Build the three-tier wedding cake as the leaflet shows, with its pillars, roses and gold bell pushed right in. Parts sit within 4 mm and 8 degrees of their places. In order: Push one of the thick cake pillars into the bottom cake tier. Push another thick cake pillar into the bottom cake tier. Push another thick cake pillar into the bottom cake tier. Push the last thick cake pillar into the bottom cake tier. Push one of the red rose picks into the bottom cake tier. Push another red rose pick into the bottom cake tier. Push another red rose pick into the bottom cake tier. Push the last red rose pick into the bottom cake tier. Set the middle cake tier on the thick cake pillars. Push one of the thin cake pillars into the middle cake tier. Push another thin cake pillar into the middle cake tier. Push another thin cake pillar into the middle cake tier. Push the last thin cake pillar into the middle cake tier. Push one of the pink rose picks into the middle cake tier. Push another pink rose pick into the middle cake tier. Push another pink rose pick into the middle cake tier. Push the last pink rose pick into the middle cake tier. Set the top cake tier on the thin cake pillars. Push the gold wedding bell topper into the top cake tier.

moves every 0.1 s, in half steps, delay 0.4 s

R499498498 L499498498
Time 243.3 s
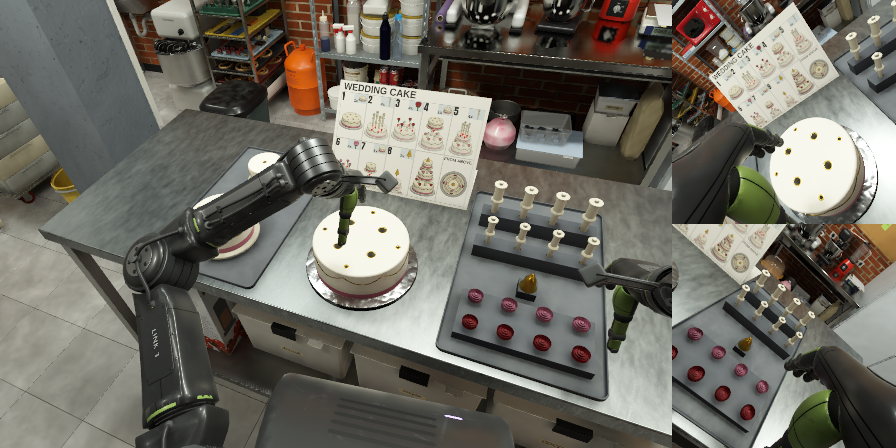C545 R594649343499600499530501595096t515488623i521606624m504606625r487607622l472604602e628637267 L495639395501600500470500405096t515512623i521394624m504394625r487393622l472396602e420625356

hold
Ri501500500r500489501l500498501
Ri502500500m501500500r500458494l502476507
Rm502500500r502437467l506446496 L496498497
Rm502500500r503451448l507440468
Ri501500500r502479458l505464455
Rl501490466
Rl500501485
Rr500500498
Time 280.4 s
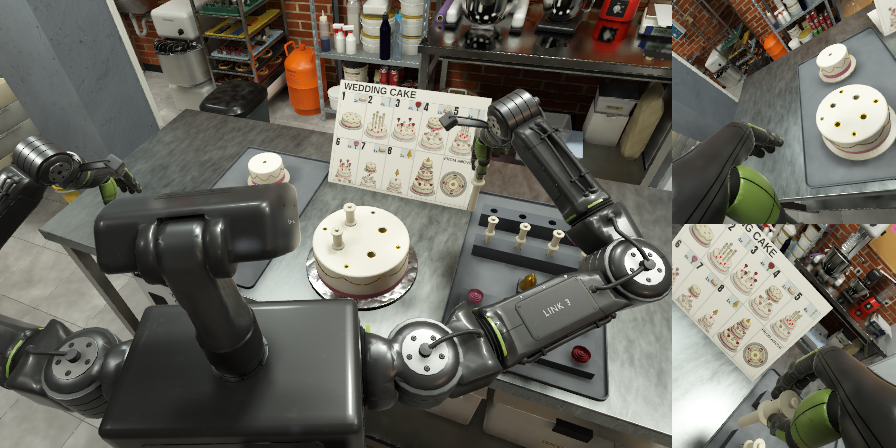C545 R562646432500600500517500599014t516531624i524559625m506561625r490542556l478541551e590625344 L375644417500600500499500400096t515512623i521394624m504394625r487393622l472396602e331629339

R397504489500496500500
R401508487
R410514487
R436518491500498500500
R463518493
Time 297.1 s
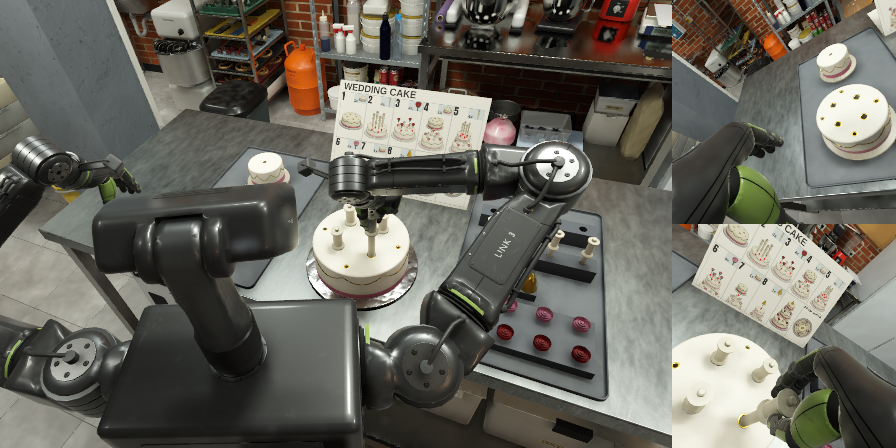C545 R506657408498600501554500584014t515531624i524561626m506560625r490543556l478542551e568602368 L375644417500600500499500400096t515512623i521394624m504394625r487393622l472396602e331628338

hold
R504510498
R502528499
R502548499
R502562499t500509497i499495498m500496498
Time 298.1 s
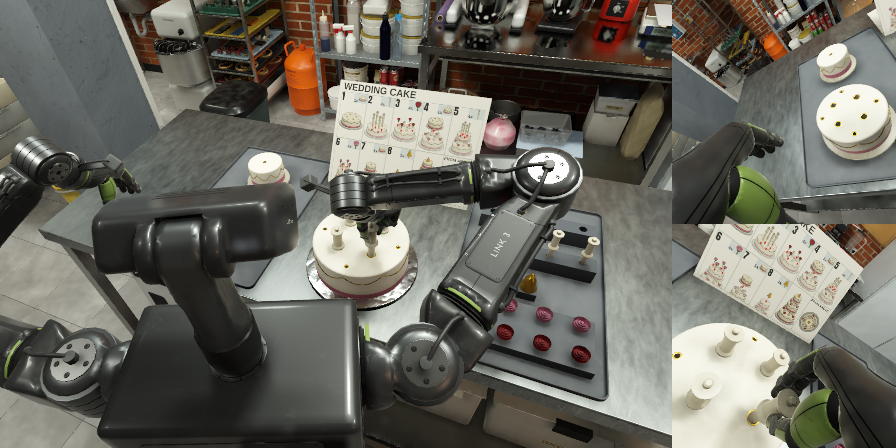C545 R506668408498600501554500584014t516531624i524561625m506560625r490543556l478542551e567607371 L375644417500600500499500400096t515512623i521394624m504394625r487393622l472396602e331628338

hold
Rt500510498m500496499
Rt500511497i499495499
Rm500495499
Rt500506499i500497499m500497499
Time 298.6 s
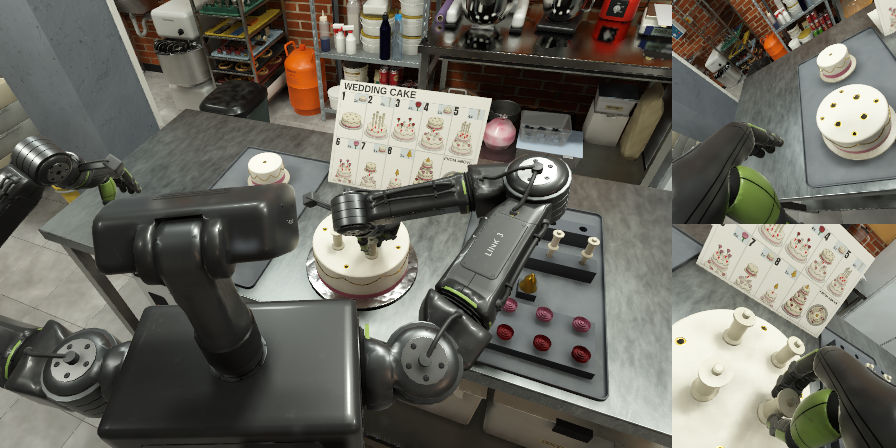C545 R506676408498600501554500584015t516530624i524561625m506560625r490543556l478542551e567610373 L375644417500600500499500400096t515512623i521394624m504394625r487393622l472396602e331628338

R504498498t500499500i500500499m500500499
Rt500498500i500502500m500502500
Rt500496500i500504500m500504500
Rt500490500i500511500m500513500r500499502l500499501
Rt500488500i500512500m500513500r500497503l501497503
Rt499493500r500499505l501498505
Rr500499503
Rm501501500r500500502l500500502
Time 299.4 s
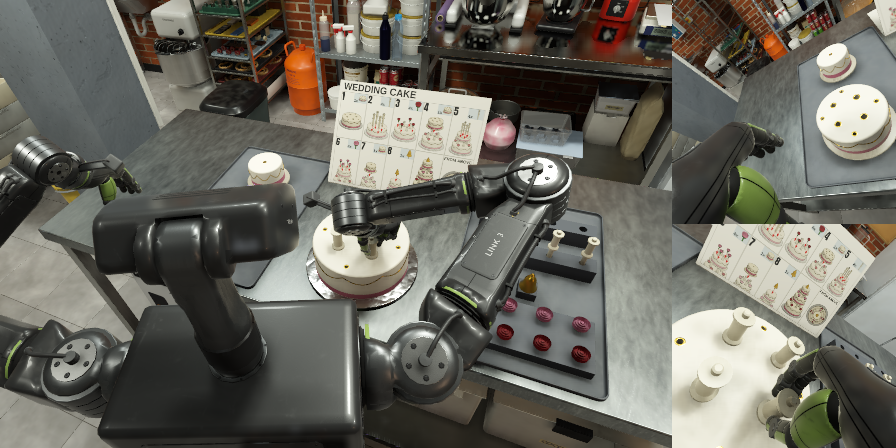C545 R506676408498600501554500584019t516528624i524563625m506562625r490543556l478542551e567610373 L375644417500600500499500400096t515512623i521394624m504394625r487393622l472396602e331628338

R501486497r500500502l500501503
R501468497r500500502
R503454496500496500500t500499500i500501500m500501500r500500502
R505448496500492500500r500500502l500500501
R511452495502484499500r500500502
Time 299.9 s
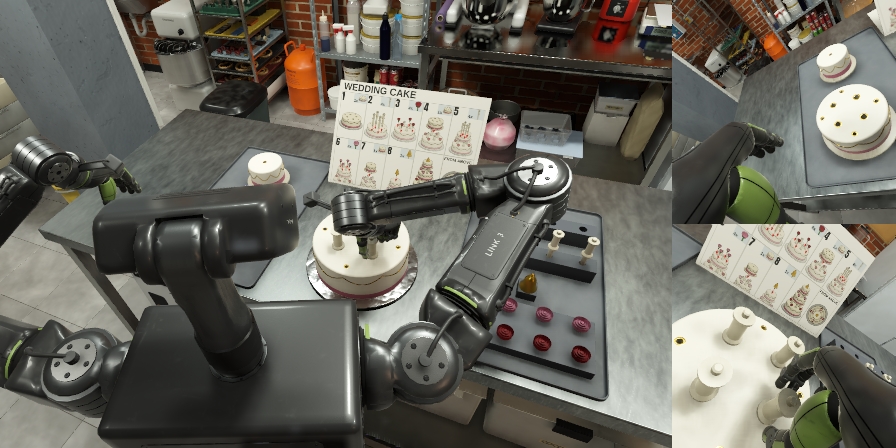C545 R506676408498600501554500584042t515518624i524575625m506575625r490541561l479539556e567610373 L375644417500600500499500400096t515512623i521394624m504394625r487393622l472396602e331628338

R522468494502474499500r500500502l500499501
R527482492500466500500
R531492490500464500500r500499501e550514443
R530498493500466500500e547520445
R527502492499466498500l501500500
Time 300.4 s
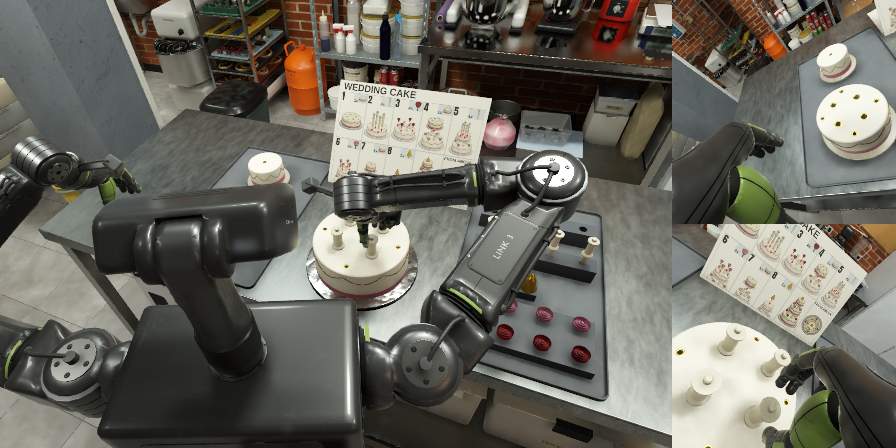C545 R506666408498600501550500587043t515517624i524576625m506576625r490541564l478540558e570606369 L375644417500600500499500400096t515512623i521394624m504394625r487393622l472396602e331628338

R525504492499466498500
R525504492502466499500
R525504492502466499500
R525504492500466500500
R525506492500466500500
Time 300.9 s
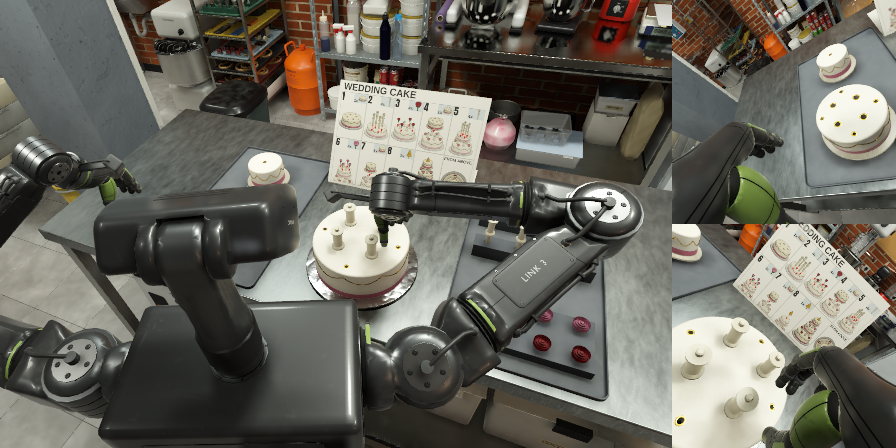C545 R514664406499600501518499598044t515517624i524576625m506576625r490540566l478539559e583612354 L375644417500600500499500400096t515512623i521394624m504394625r487393622l472396602e331628338

R524506491499464498500
R524506491499464498500
R525506492500466500500
R525508492500466500500
R527508492499466498500
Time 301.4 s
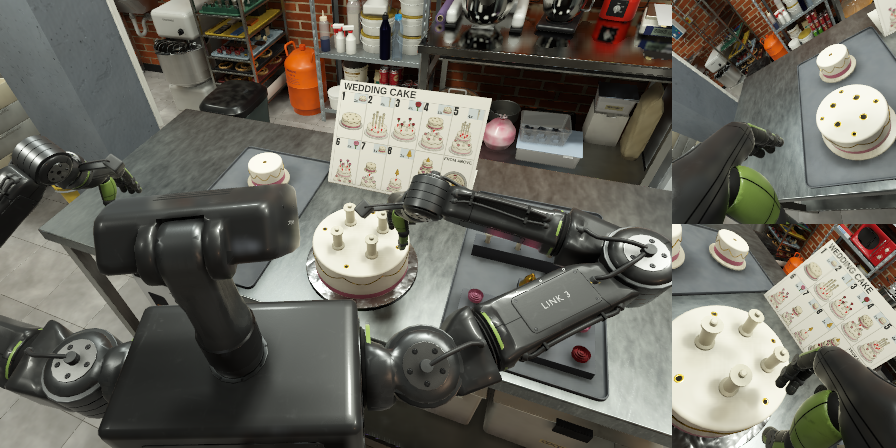C545 R519665405499600501489499599044t515517624i524576625m506576625r490540566l479539559e591620341 L375644417500600500499500400096t515512623i521394624m504394625r487393622l472396602e331628338

R529508491499466498500
R529506491502466499500
R524506491502472499500
R519506493500480500500
R513504494500490500500
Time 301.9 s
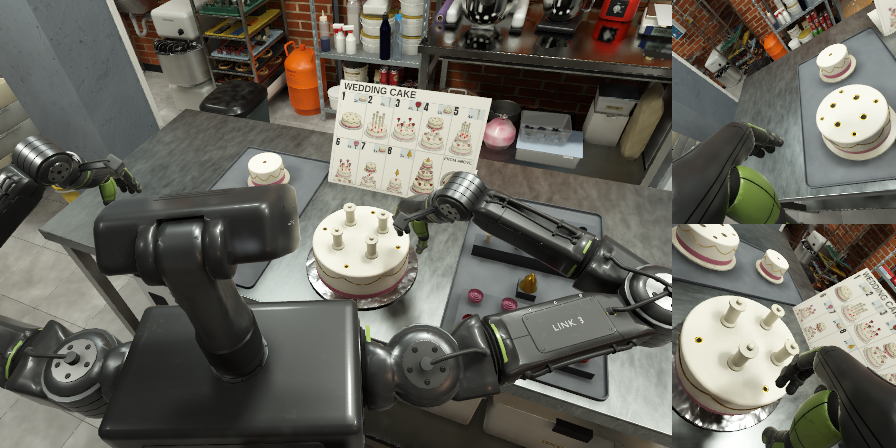C545 R526667403499600500458499591044t515517624i524576625m506576625r490540566l479539559e594627330 L375644417500600500499500400096t515512623i521394624m504394625r487393622l472396602e331628338

R505500497500496500500
R501498497
hold
hold
hold
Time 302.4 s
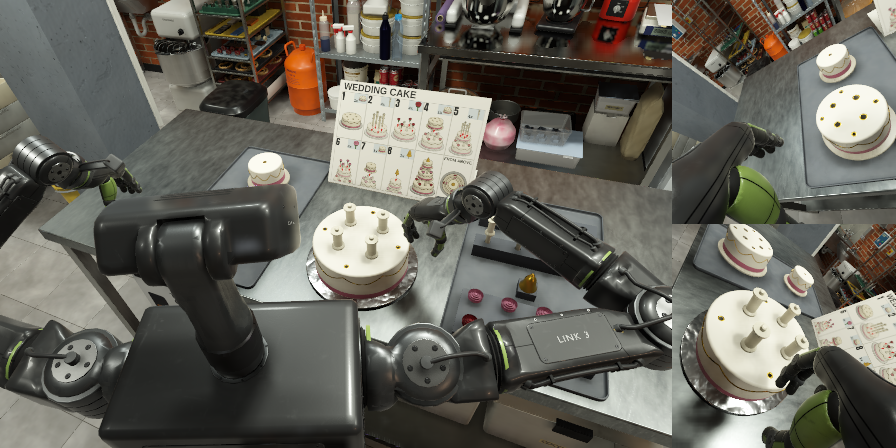C545 R533669401499600501436499577044t515517624i524576625m506576625r490540566l479539559e595630324 L375644417500600500499500400096t515512623i521394624m504394625r487393622l472396602e331628338

hold
hold
R498498496
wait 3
B500501496
B500503484
B501505468
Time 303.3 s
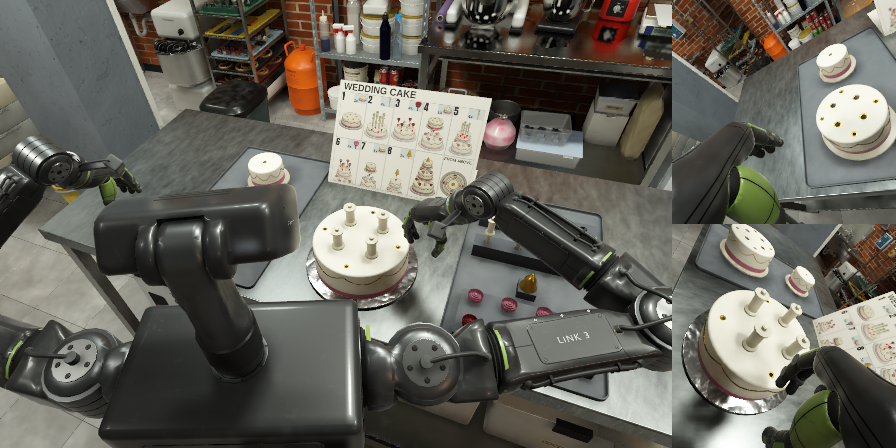C545 R533669401499600500436499577044t515517624i524576625m506576625r490540566l479539559e595630324 L375644417500600500499500400096t515512623i521394624m504394625r487393622l472396602e331628338

R499498498 B501508452
B501510440
B501511434
B501511433
B501510435
B501509442
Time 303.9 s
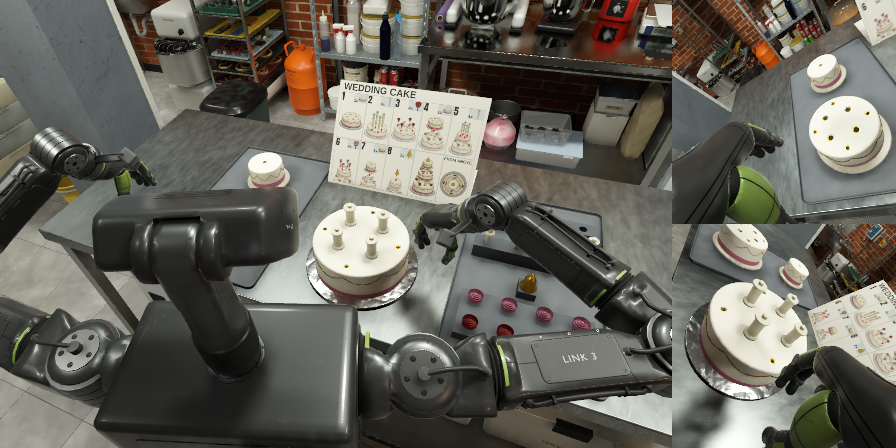C545 R539669395499600501443499582044t515517624i524576625m506576625r490540566l479539559e594630313 L383644424500600500491500400096t515512623i521394624m504394625r487393622l472396602e332628350

B501507456
B500505471
B500502487
hold
hold
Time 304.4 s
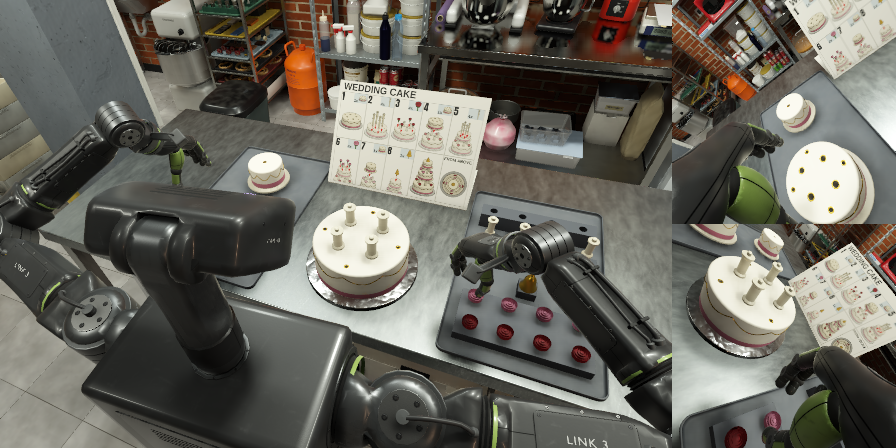C545 R552669375499600501464499593044t515517624i524576625m506576625r490540566l479539559e587630282 L408644440500600500467500406096t515512623i521394624m504394625r487393622l472396602e341628381

hold
hold
hold
R497514499
R498534501
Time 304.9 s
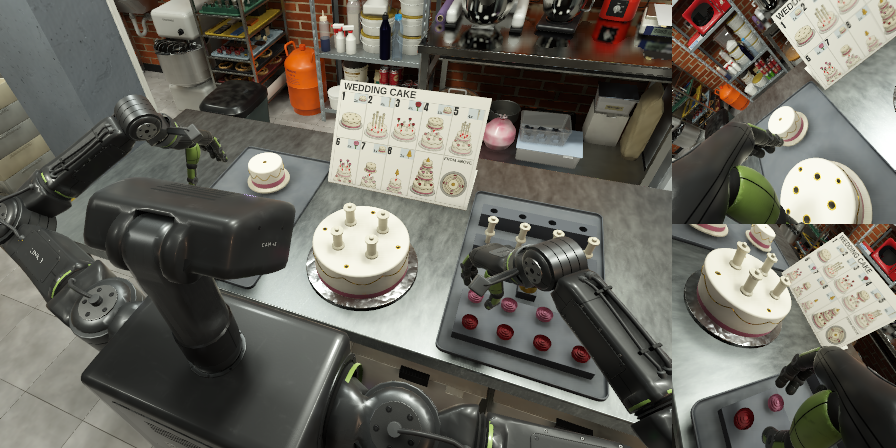C545 R554669370500600501469499595044t515517624i524576625m506576625r490540566l479539559e584630275 L414644443500600500462500407096t515512623i521394624m504394625r487393622l472396602e344628387

R500556500
R500564500
R499554498499500498500
R499536498
R499516498
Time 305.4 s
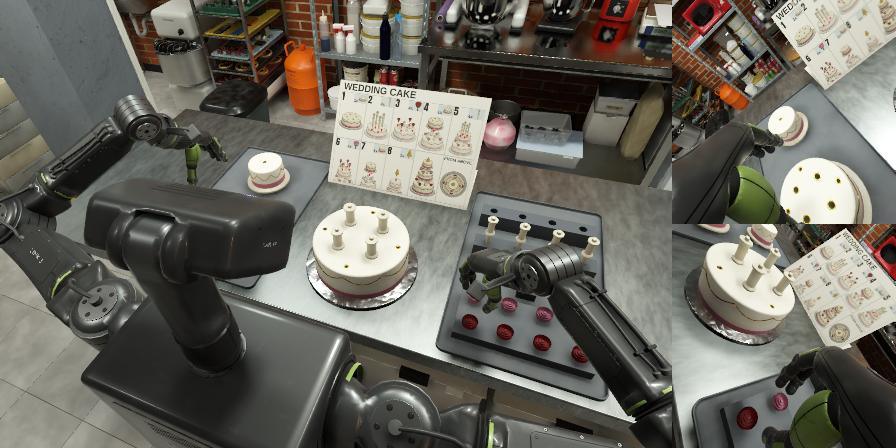C545 R554675370500600501469499595044t515517624i524576625m506576625r490540566l479539559e584630275 L414644443500600500462500407096t515512623i521394624m504394625r487393622l472396602e344628387

hold
hold
hold
hold
R496518497
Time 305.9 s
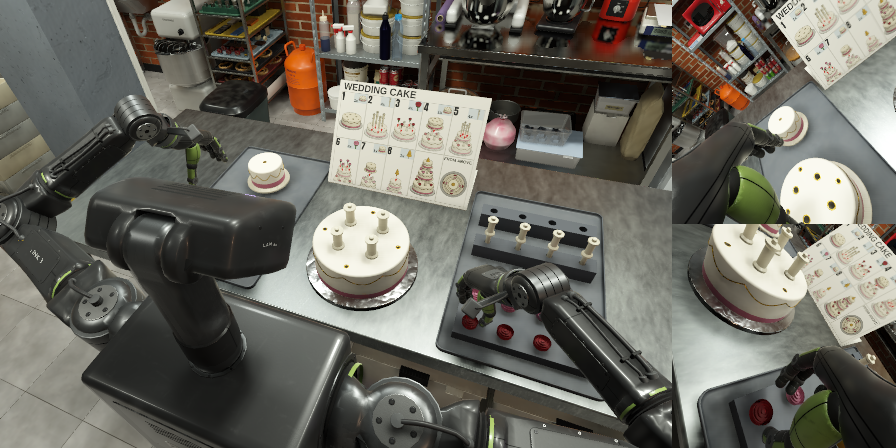C545 R554686370500600500469500595044t515517624i524576625m506576625r490540566l479539559e584632276 L414644443500600500462500407096t515512623i521394624m504394625r487393622l472396602e344628387

R496538497
R496550497
R496548497
R498536496
R499524498
hold
R499502498
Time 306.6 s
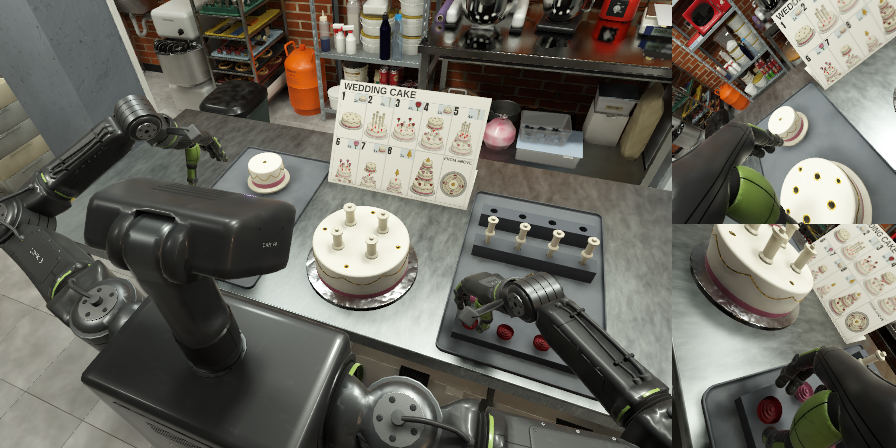C545 R554691370500600500469500595044t515517624i524576625m506576625r490540566l479539559e584632276 L414644443500600500462500407096t515512623i521394624m504394625r487393622l472396602e344628387

Rt500501500
Ri500501501
Ri500502501
R500496496
R500490496
R499490498
hold
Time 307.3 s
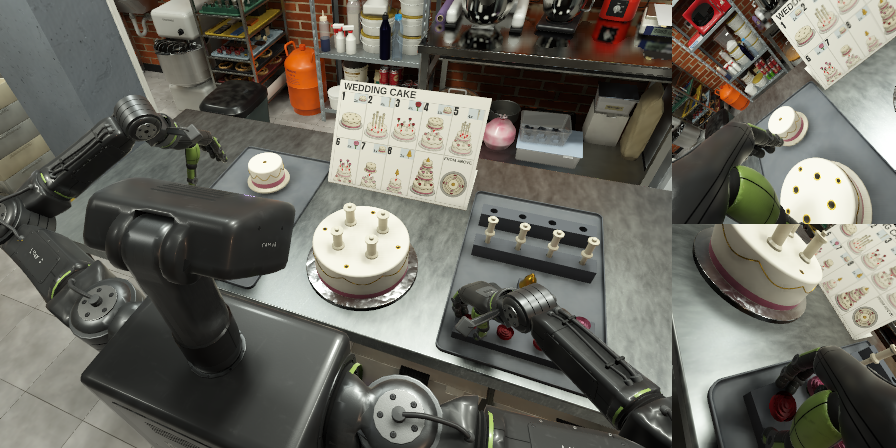C545 R554698370500600500469500595044t515517624i524575625m506576625r490540566l479539559e585633278 L414644443500600500462500407096t515512623i521394624m504394625r487393622l472396602e344628387

Ri500499499
Rt500506500i500493499m500495500
Rt500512500i500487500m500488500
Rt500512500m500488500
Rt500502500i499500500m500499500
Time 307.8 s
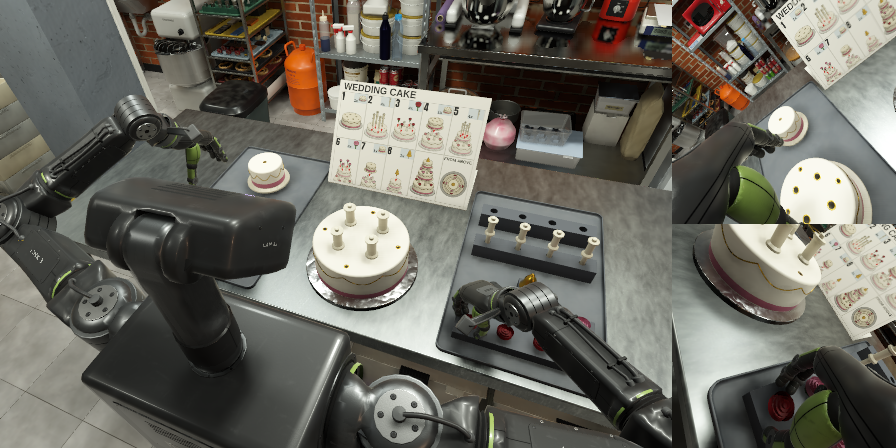C545 R554697370500600500469500595044t515517624i524577626m506576625r490540566l479539559e584633277 L414644443500600500462500407096t515512623i521394624m504394625r487393622l472396602e344628387

Rt501506498i499500499m500499498r500501499l500500499
Rt501511497i499497499m500496498r500500497l500500497
Rt501511497i500495499
Rt500510497i500494498m499493498r500500497l501501497
Rt500510498m499492498r500500497
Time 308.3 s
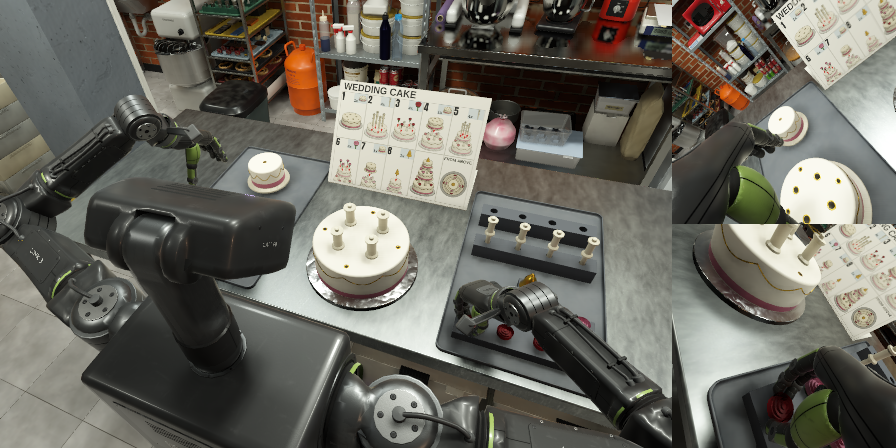C545 R554697370500600500469500595027t515525625i523568625m506568626r490540566l479539559e584633277 L414644443500600500462500407096t515512623i521394624m504394625r487393622l472396602e344628387

Rt500506499i499496500m500495499r500500497l501501498
Ri499497500r500500497l500500498
Rr500500497l500500498
Rt500508498l500500498
hold
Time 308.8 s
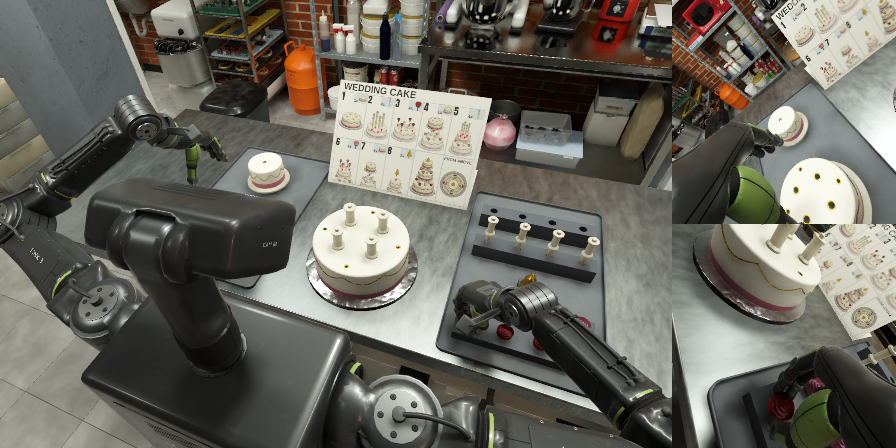C545 R554697370500600500469500595023t515528624i524566625m506567625r490540562l479540555e584633277 L414644443500600500462500407096t515512623i521394624m504394625r487393622l472396602e344628387

Rr499501498l500501499
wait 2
R499476498r500502499l500501499
R497452499
R488432508500506500500
R474420519500512500500
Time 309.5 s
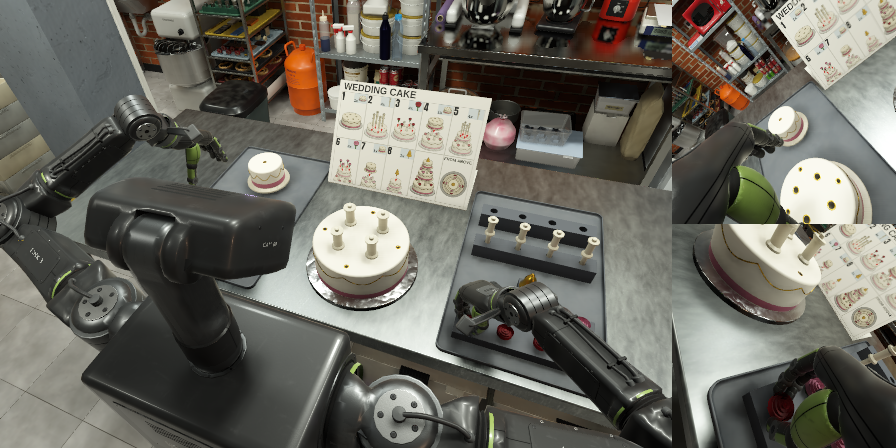C545 R554697370500600500469500595024t515527624i523566625m506567625r490541557l479541552e584633277 L414644443500600500462500407096t515512623i521394624m504394625r487393622l472396602e344628387

R454422533500516500500e509470551
R437430545498518501500
R426438555500520500500r500501500
R423446557501522502500t500508498m500495498
R421452557501524502500t500510498i500496499m500494498
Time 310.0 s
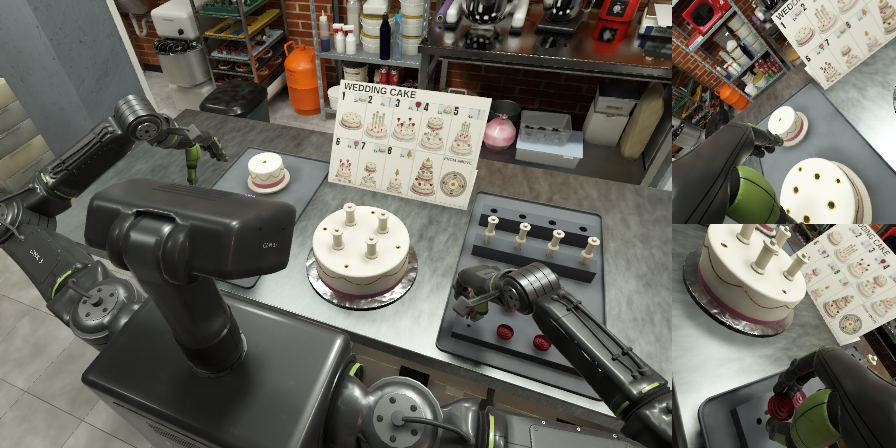C545 R551684372500600500474500596024t515527624i523566625m506567625r490542556l478542551e585631278 L414644443500600500462500407096t515512623i521394624m504394625r487393622l472396602e344628387

R419454558500526500500t500511497e473436624
R418456561502528499500i499495499e459434624
R418458561503528501500e446442619
R417462559501528502500m500493498e434448613
R419462558501528502500e424450605
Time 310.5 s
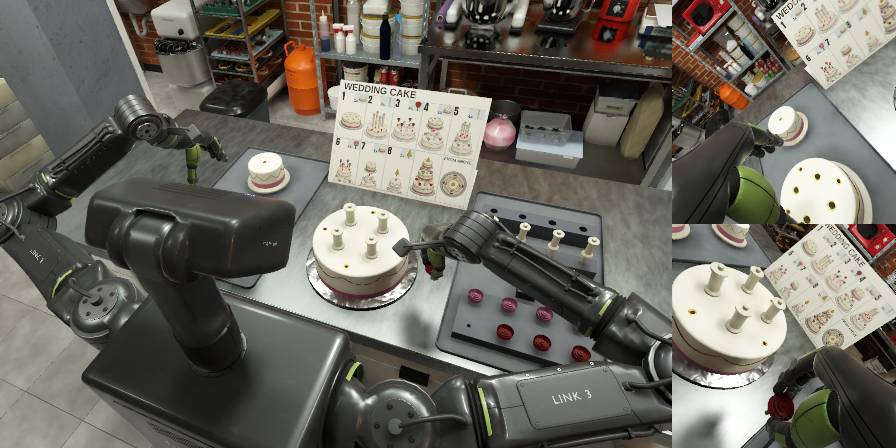C545 R532668387500600500493500600024t515528624i523566625m506567625r490543556l478542551e585619305 L414644443500600500462500407096t515512623i521394624m504394625r487393622l472396602e344628387

R420462560500528500500t500508498i500496499m500494498
R420466560500526500500t500507499i500498499m500495498
R417474559503524501500
R417486559503524501500e398480575
R420508560500524500500t501508498m500496498e394494570
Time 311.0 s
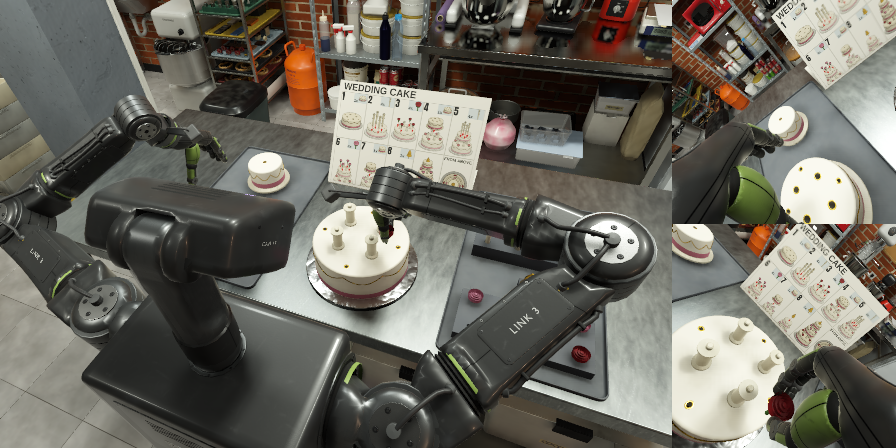C545 R510658404500600500519500598023t515528624i523566625m507567625r490543556l478542551e570603336 L414644443500600500462500407096t515512623i521394624m504394625r487393622l472396602e344628387

R425530556500522500500e400514565
R444558540502518499500t501509497i499497499m500495498e423530552
R466574525503516501500t500510497i499496499m499494498e446538541
R485566511503512501500t500511497i499495499m499493498
R496544502503506501500
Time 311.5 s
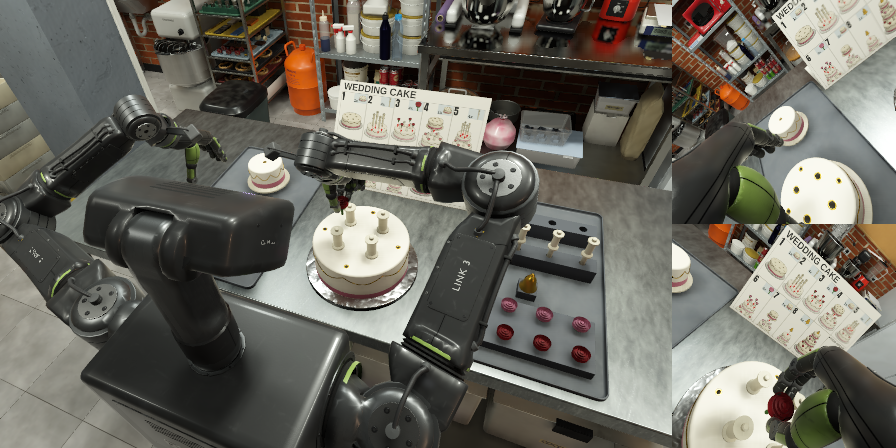C545 R490653420500600499539501592024t515527624i524566625m507567625r490543556l478542551e543596358 L414644443500600500462500407096t515512623i521394624m504394625r487393622l472396602e344628387

R501522497t501508498i500496499m500494498
R500506496500502500500t500507499i500497500m500496499
hold
R501496497500500500500
Ri499497499
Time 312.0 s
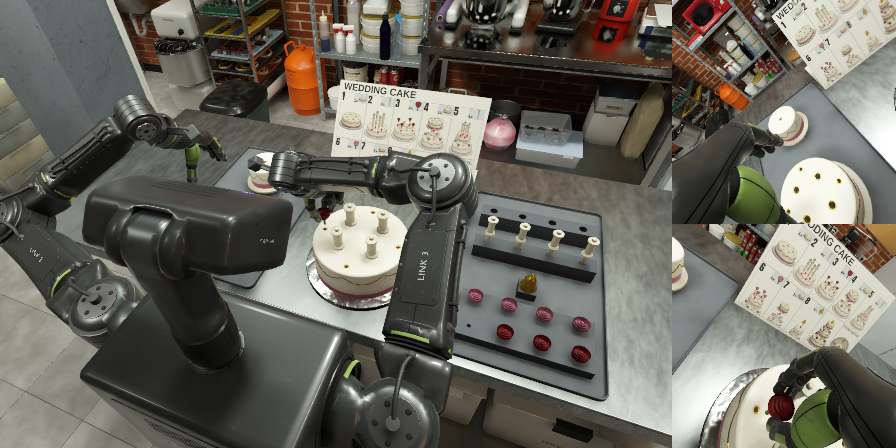C545 R478669428500600500553500585023t515528624i523566625m506567625r490543556l478542551e530604368 L414644443500600500462500407096t515512623i521394624m504394625r487393622l472396602e344628387

R502502499501500502500
R503506501502500504500
R504508503502500504500
R503506501502500504500
R501506502502500504500
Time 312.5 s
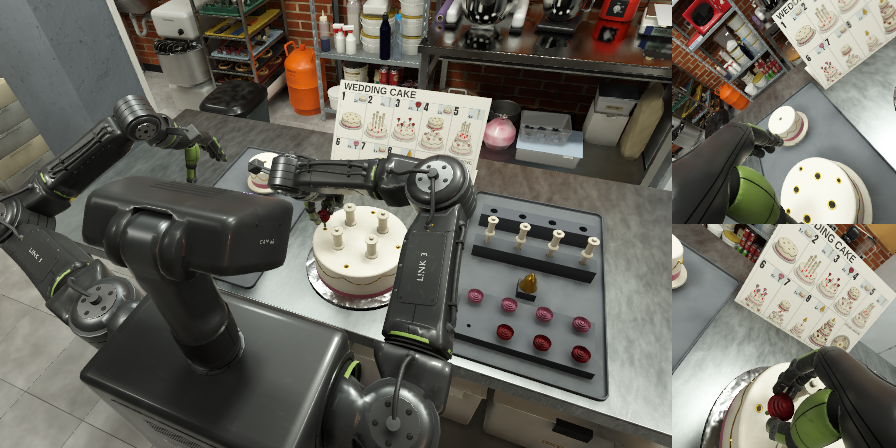C545 R478670428500600500554500584024t515527624i524566625m506567625r490543556l478542551e530605368 L413644443500600500462500407096t515512623i521394624m504394625r487393622l472396602e344628387

R501508502502500504500
R500508500
R501508497
R501508497
R501510497
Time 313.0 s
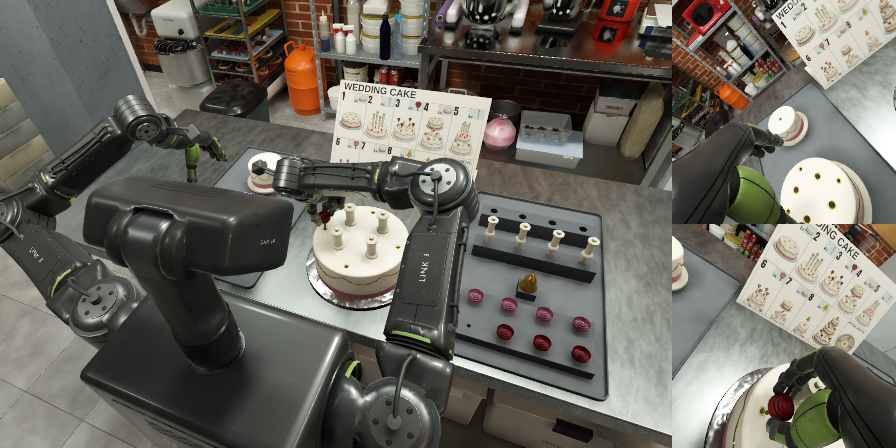C545 R478673430497600501554501584024t515527624i523566625m506567625r490543556l478542551e531607368 L414644443500600500462500407096t515512623i521394624m504394625r487393622l472396602e344628387

R501510497
R501508497
R501508497
R501508497
R501508497
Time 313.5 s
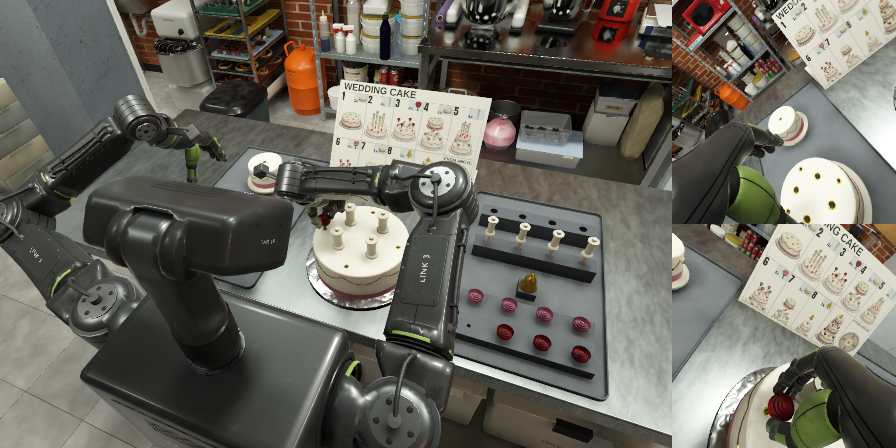C545 R478676430496600501554501584024t515527624i523566625m506567625r490543556l478542551e531609369 L414644443500600500462500407096t515512623i521394624m504394625r487393622l472396602e344628387

R501508497
R501508497
R501508497
hold
hold
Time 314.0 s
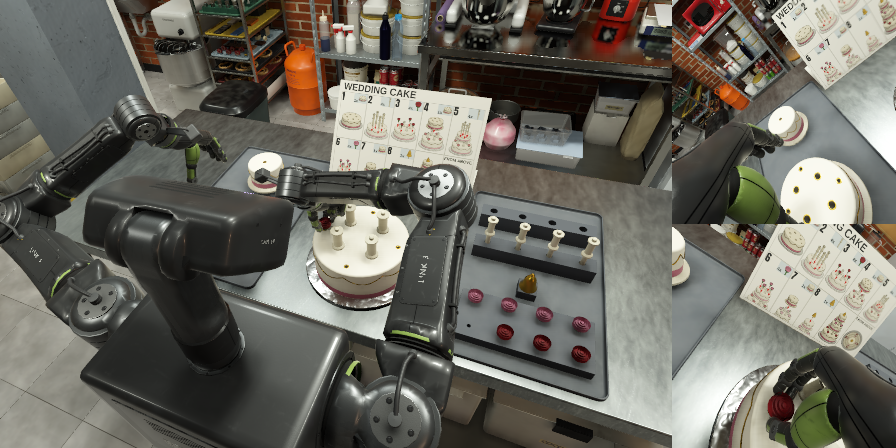C545 R478679430496600501554501584024t515527624i523566625m506567625r490543556l478542551e531611369 L414644443500600500462500407096t515512623i521394624m504394625r487393622l472396602e344628387

hold
R503498496t500504499i500499499m500498499
R503496496t500501500i500499500m500499500
Rt500498500i500502500m500502500
Rt500496500i500504500m500504500
Rt500492500i500508500m500508500r500499502l500499501
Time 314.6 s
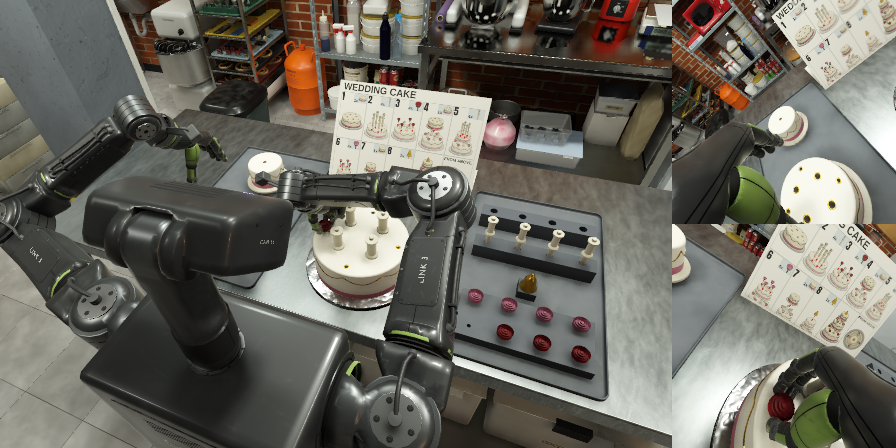C545 R478680430496600501554501584024t515527624i523566625m506567625r490543556l478542551e531612370 L414644443500600500462500407096t515512623i521394624m504394625r487393622l472396602e344628387

Rm500506500r500500504l501497503
Rt500496500r500499504l500499504
Rr500497504l500499503
Rr500497504l500501504
R503496496r500498504l501499504e497494499
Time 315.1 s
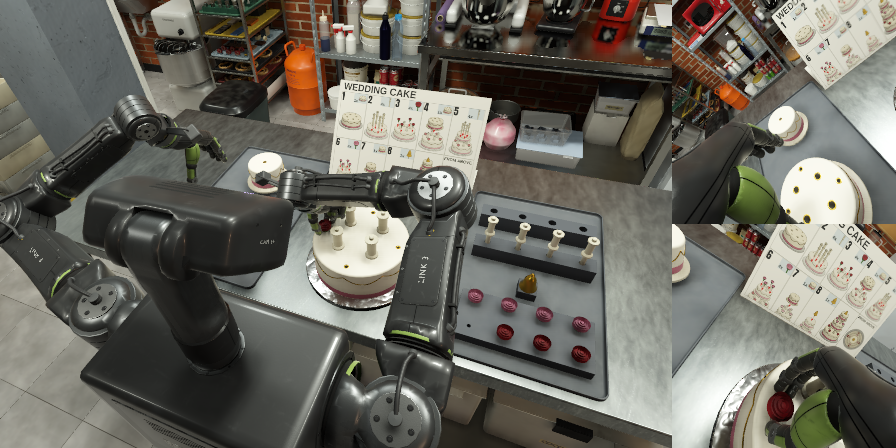C545 R478680430496600501554501584034t515522624i524571625m506572625r490543557l478542551e531611370 L414644443500600500462500407096t515512623i521394624m504394625r487393622l472396602e344628387

Rr500500502l501499504
Rr500500502
Rr500501501
Rr500501501
R501486497t500499500i500502500m501501500
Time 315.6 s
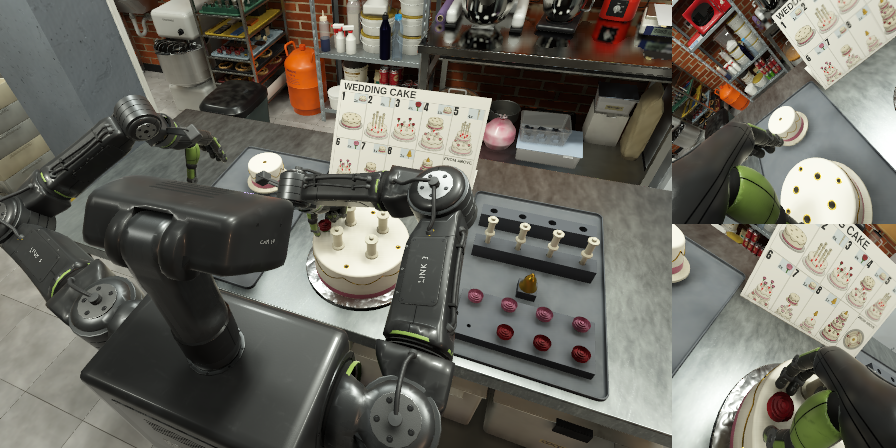C545 R478680430496600501554501584041t515518624i524575625m506575625r490539564l478540557e531611369 L414644443500600500462500407096t515512623i521394624m504394625r487393622l472396602e344628387

R501468497
R509444491500496500500i500501500m500501500
R522424481500492500500
R542424467502488499500e550456461
R561442451502484499500e571462449
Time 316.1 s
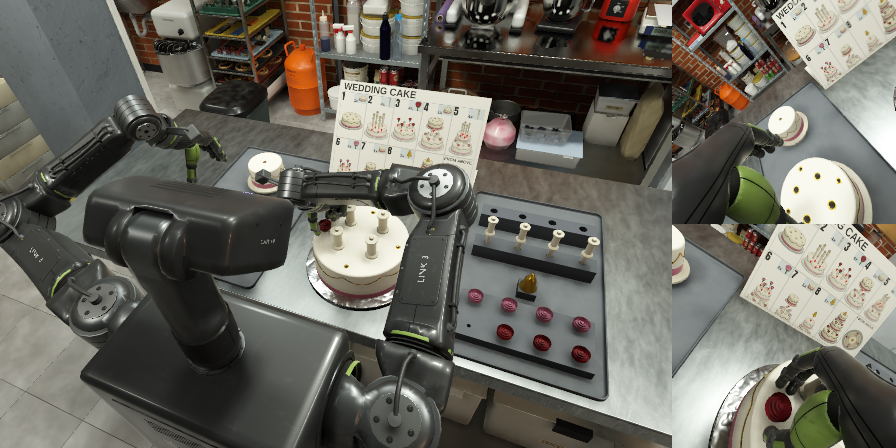C545 R478678430496600501554501584042t515518624i524576625m506576625r490540566l479539560e531610369 L414644443500600500462500407096t515512623i521394624m504394625r487393622l472396602e344628387

R578464441500482500500e586478439
R585480437500482500500
R585496437499482498500
R584504438499480498500
R584510438499480498500e582520417
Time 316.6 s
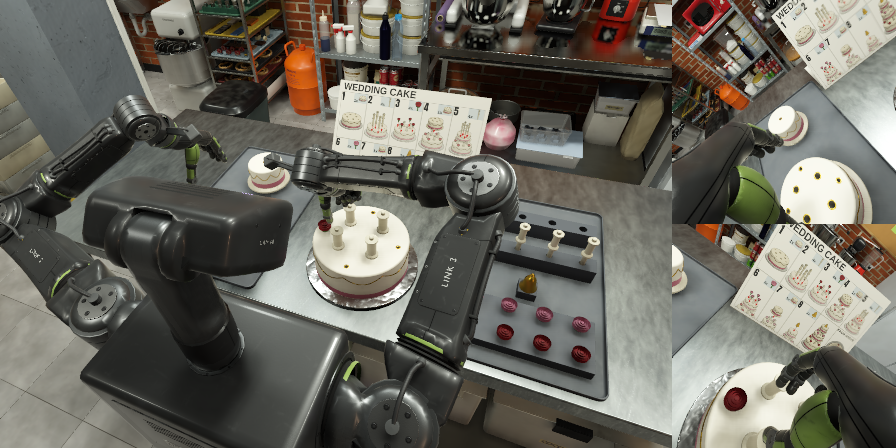C545 R489662422496600502545500590043t514518624i524576625m506576625r490540566l479539560e542601361 L414644443500600500462500407096t515512623i521394624m504394625r487393622l472396602e344628387

R584514435499480498500e577522406
R583516436499478498500
R585516437499478498500
R585518437499478498500
R585518437499478498500
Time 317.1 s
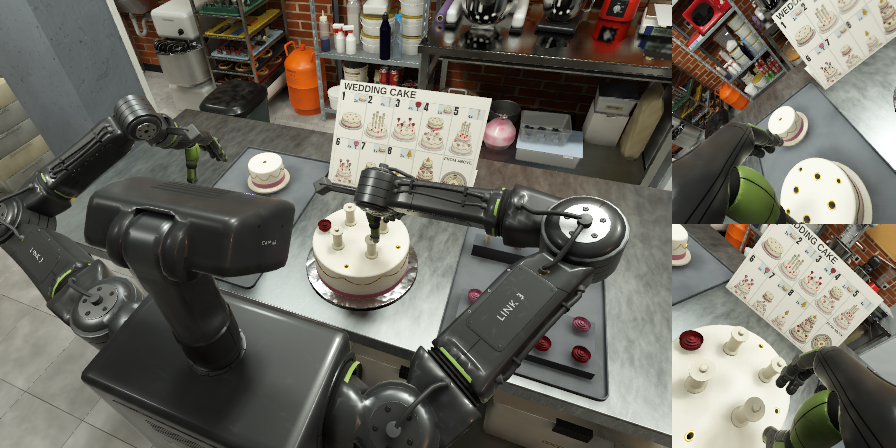C545 R509662408497600502529499596043t514518624i524576625m506576625r490540566l479539560e567603340 L414644443500600500462500407096t515512623i521394624m504394625r487393622l472396602e344628387

R585516437499478498500
R583516436499478498500
R583520436499480498500
R584522438499480498500
R582526439499480498500
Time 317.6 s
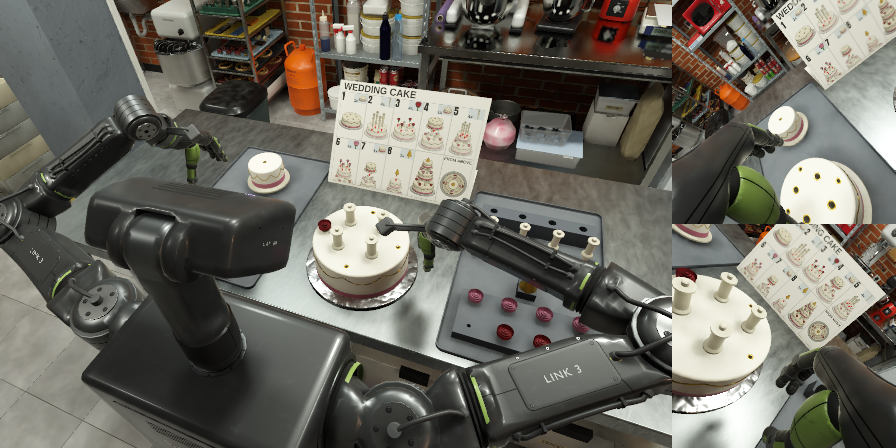C545 R534667389498600501507499600043t514518624i524576625m506576625r490540566l479539560e584614310 L414644443500600500462500407096t515512623i521394624m504394625r487393622l472396602e343628387

R580530440499482498500
R575538444499484498500
R565546451499486498500
R547548464499488498500
R525540479499492498500
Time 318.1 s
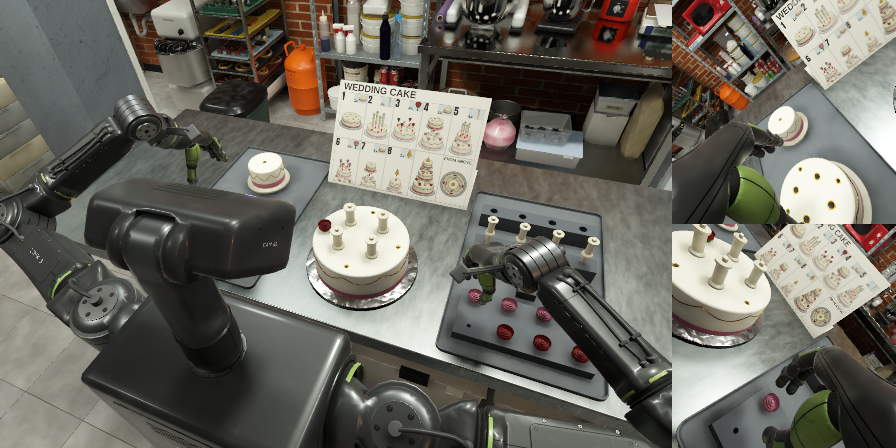C545 R555673375499600501490499600043t514518624i524576625m506576625r490540566l479539560e585629279 L414644443500600500462500407096t515512623i521394624m504394625r487393622l472396602e344628387

R511526490499496498500
R503512496
hold
hold
hold
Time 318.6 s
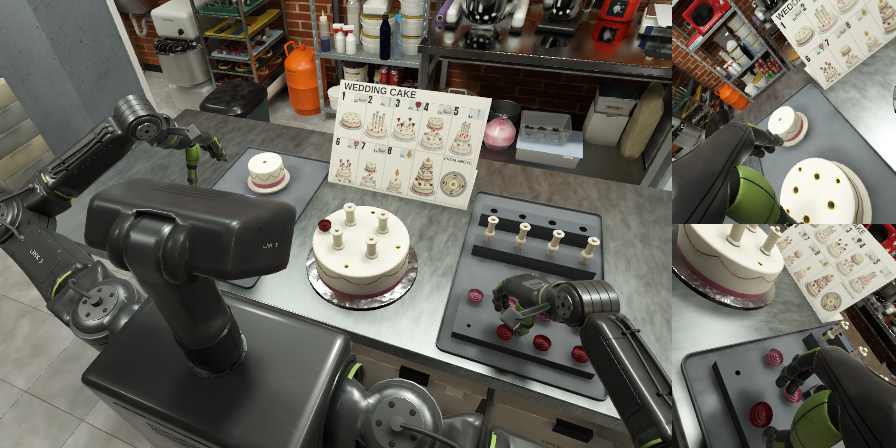C545 R570685363499600501478499598043t514518624i524576625m506576625r490540566l479539560e580635265 L414644443500600500462500407096t515512623i521394624m504394625r487393622l472396602e344628387

hold
hold
R496496500
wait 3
R500512500
R500526500
